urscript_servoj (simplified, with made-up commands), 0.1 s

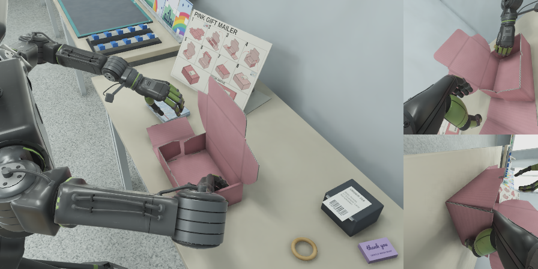R joints 90 35 -137 105 -18 -27 48, 508 -116 833, 74 -10 -66, 1 99 -14, 4, tips 13 35 123, 21 55 122, 4 54 125, -12 54 120, -27 53 108. L joints 36 69 -53 121 50 -30 5, 472 203 952, 42 -10 -90, -59 72 -35, 56, tips 15 -12 124, 20 -82 125, 4 -82 125, -13 -82 122, -28 -84 109. Torso joints 456. Base. Camera 149 -746 1733, 32 68 -66, 90 -43 -1
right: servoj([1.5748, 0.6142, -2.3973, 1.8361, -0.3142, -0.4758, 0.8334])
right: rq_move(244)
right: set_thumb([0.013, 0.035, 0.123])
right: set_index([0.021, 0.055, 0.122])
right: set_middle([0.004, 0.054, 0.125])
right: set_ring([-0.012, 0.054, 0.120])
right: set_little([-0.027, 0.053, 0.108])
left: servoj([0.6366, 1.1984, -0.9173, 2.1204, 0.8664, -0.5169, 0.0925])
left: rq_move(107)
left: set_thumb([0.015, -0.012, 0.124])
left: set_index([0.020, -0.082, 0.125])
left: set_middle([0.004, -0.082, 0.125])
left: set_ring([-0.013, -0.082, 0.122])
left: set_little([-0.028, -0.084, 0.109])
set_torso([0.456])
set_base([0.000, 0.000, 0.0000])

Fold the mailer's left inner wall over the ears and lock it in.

right: servoj([1.5393, 0.6148, -2.3846, 1.8230, -0.3469, -0.4893, 0.8337])
right: rq_move(255)
right: set_thumb([0.018, 0.059, 0.114])
right: set_index([0.020, 0.051, 0.121])
right: set_middle([0.005, 0.046, 0.121])
right: set_little([-0.028, 0.053, 0.108])
left: servoj([0.5903, 1.1817, -0.8211, 2.1999, 0.7456, -0.8036, 0.4439])
left: set_thumb([0.015, -0.011, 0.125])
left: set_middle([0.004, -0.082, 0.126])
left: set_little([-0.028, -0.085, 0.109])
set_base([0.000, 0.000, 0.0001])
